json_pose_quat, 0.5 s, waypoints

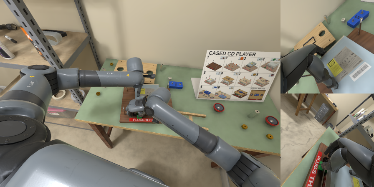R 411 156 880, 10 5 -99, -18 98 3, 28, tips 17 25 123, 25 69 125, 6 69 125, -13 40 66. L 578 192 889, -28 -5 -96, -94 -18 29, 96, tips 17 12 122, 28 -96 126, 6 -107 125, -13 -40 67. Base. Camera 120 25 1494, 56 20 -80, 34 -94 0
{"right": {"position": [0.411, 0.156, 0.880], "rotation": [0.051, -0.090, 0.994, 0.021], "gripper": 0.028, "thumb": [0.017, 0.025, 0.123], "index": [0.025, 0.069, 0.125], "middle": [0.006, 0.069, 0.125], "ring": [-0.013, 0.040, 0.066]}, "left": {"position": [0.578, 0.192, 0.889], "rotation": [0.109, 0.763, -0.630, -0.094], "gripper": 0.096, "thumb": [0.017, 0.012, 0.122], "index": [0.028, -0.096, 0.126], "middle": [0.006, -0.107, 0.125], "ring": [-0.013, -0.040, 0.067]}, "base": [0.000, 0.000, 0.000]}

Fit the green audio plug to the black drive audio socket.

{"right": {"position": [0.379, 0.144, 0.880], "rotation": [0.051, -0.090, 0.994, 0.023], "thumb": [0.017, 0.025, 0.124], "index": [0.025, 0.068, 0.125], "middle": [0.006, 0.070, 0.125], "ring": [-0.013, 0.041, 0.066]}, "left": {"position": [0.577, 0.192, 0.887], "rotation": [0.107, 0.761, -0.633, -0.093], "gripper": 0.082, "thumb": [0.017, 0.008, 0.123], "index": [0.028, -0.092, 0.127]}, "base": [0.000, 0.000, 0.001]}
